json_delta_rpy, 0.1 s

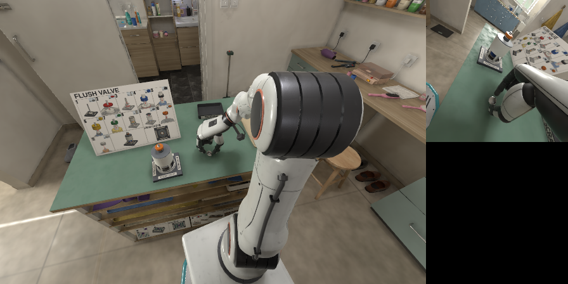R 476 -37 34, 1 1 -100, 42 91 1, 16, tips 21 41 176, 22 93 178, 10 64 89, -14 61 79, -31 59 72. Camera 14 127 647, 62 -24 -75, -37 -93 0

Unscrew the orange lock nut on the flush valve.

{"arm": {"position": {"x": 0.3, "y": 2.1, "z": 8.5}, "rotation": {"roll": -2.7, "pitch": -0.1, "yaw": -1.5}, "grip": 0.24, "middle": {"middle_x": 0.0, "middle_y": 1.0, "middle_z": -2.5}, "ring": {"ring_x": 0.0, "ring_y": 0.8, "ring_z": -2.6}, "little": {"little_x": -0.1, "little_y": 0.8, "little_z": -1.7}}}
